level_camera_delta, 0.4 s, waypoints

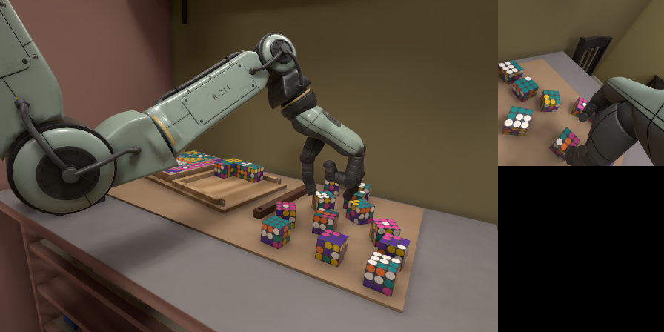R 164 199 537, 2 100 10, 96 0 -26, 30, tips 20 22 149, 20 90 150, 8 52 89, -13 48 80. Base. Camera 296, 1 28 96, 100 -4 0

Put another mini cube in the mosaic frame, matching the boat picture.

R500530500490527504499t500500500i499500500m500500500r500500500 B500500500
